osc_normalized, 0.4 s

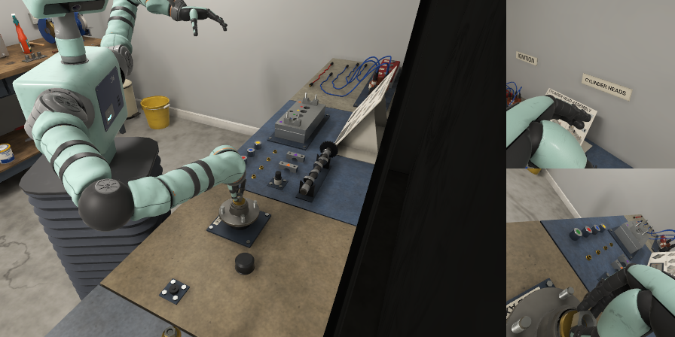R 444 -186 116, 1 0 -100, 31 95 0, 15, tips 12 24 104, 18 50 105, 3 54 104. L 376 158 499, 44 -73 -52, -89 -45 -11, 81, tips 13 10 103, 18 -89 104, 3 -89 105. Base. Camera 458 -918 727, 4 82 -58, 100 -5 0

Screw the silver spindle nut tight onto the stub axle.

[-0.021, 0.027, 0.005, -0.004, 0.003, 0.052, 0.99, 0.000, -0.023, 0.014, 0.001, 0.015, 0.007, -0.003, 0.013, 0.010, 0.002, 0.002, -0.002, 0.000, 0.000, 0.000, -1.00, 0.000, 0.000, 0.000, 0.000, 0.000, 0.000, 0.000, 0.000, 0.000, 0.000, 0.000, 0.000]
